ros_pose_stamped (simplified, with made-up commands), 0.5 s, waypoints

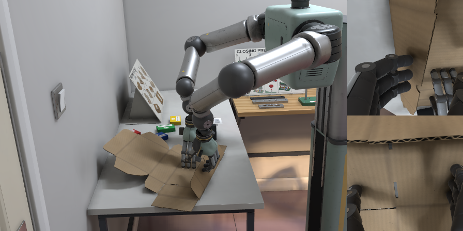R 441 -117 817, 0 1 -100, 42 91 1, 126, tips 0 -77 144, 23 75 146, 0 74 146, -23 74 146. L 416 50 856, -8 -30 -95, 85 -51 9, 67, tips 0 89 138, 23 2 138, 0 4 137, -23 3 138. Base. Camera 657 1471 1598, -8 -94 -34, -99 11 -6
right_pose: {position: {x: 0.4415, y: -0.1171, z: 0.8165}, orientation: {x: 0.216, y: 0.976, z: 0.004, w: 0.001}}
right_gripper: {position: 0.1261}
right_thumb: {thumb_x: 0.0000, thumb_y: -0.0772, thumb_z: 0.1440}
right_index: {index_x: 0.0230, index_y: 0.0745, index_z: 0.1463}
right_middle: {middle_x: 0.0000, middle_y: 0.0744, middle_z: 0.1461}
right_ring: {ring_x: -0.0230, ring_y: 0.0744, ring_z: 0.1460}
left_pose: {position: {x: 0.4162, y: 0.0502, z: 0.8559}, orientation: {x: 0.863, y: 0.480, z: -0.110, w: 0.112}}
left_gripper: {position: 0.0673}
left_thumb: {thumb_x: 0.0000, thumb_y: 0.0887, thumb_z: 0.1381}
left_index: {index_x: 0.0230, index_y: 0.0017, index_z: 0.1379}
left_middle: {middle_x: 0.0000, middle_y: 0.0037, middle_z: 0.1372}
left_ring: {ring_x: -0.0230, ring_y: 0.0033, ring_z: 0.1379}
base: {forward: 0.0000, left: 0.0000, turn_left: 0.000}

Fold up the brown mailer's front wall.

right_pose: {position: {x: 0.4397, y: -0.1181, z: 0.8073}, orientation: {x: 0.210, y: 0.978, z: -0.002, w: -0.002}}
right_gripper: {position: 0.1188}
right_thumb: {thumb_x: 0.0000, thumb_y: -0.0691, thumb_z: 0.1476}
right_index: {index_x: 0.0230, index_y: 0.0697, index_z: 0.1482}
right_middle: {middle_x: 0.0000, middle_y: 0.0736, middle_z: 0.1468}
right_ring: {ring_x: -0.0230, ring_y: 0.0723, ring_z: 0.1470}
left_pose: {position: {x: 0.4078, y: 0.0853, z: 0.9188}, orientation: {x: 0.843, y: 0.515, z: -0.107, w: 0.110}}
left_gripper: {position: 0.1008}
left_thumb: {thumb_x: 0.0000, thumb_y: 0.0616, thumb_z: 0.1455}
left_index: {index_x: 0.0230, index_y: -0.0652, index_z: 0.1453}
left_middle: {middle_x: 0.0000, middle_y: -0.0592, middle_z: 0.1470}
left_ring: {ring_x: -0.0230, ring_y: -0.0591, ring_z: 0.1469}
base: {forward: -0.0004, left: 0.0001, turn_left: 0.000}
